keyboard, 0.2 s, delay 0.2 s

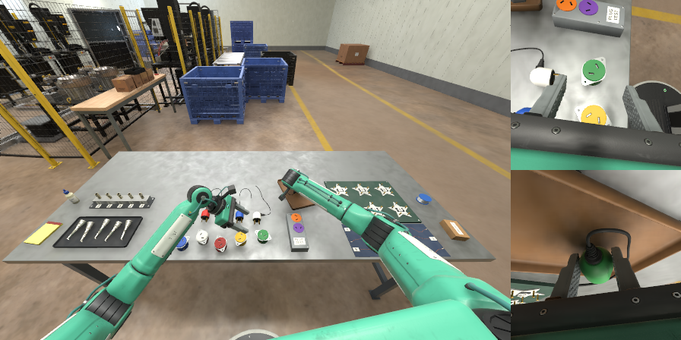R 229 692 647, 33 82 47, -81 -1 59, 39. L -39 585 377, 71 70 -1, -2 0 -100, 72. Camera 721, 0 65 76, 100 0 0

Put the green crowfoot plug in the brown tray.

R> f1 z25
